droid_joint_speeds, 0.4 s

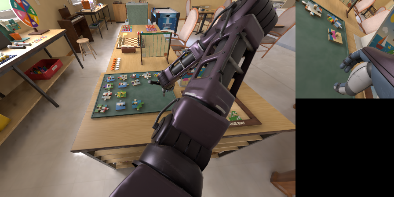R joints 16 126 -64 132 45 -54 134, 217 -513 68, 0 0 -100, 11 -99 0, 31, tips 12 18 105, 20 61 106, 5 61 105, -8 34 55, -18 33 50. Torso joints 590. Base. Head -60 48. Camera 89 -72 509, 34 -58 -74, -87 -50 0

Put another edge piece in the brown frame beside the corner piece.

[-0.32, -0.33, 0.71, -0.43, 0.06, 0.30, -0.97, 0.61, 0.000, 0.000, 0.000, 0.000, 0.000, 0.000, 0.000, 0.000, 0.000, 0.000, 0.000, 0.000, 0.000, 0.000, 0.000, 0.000, 0.000, 0.000, 0.000, 0.00, 0.00]
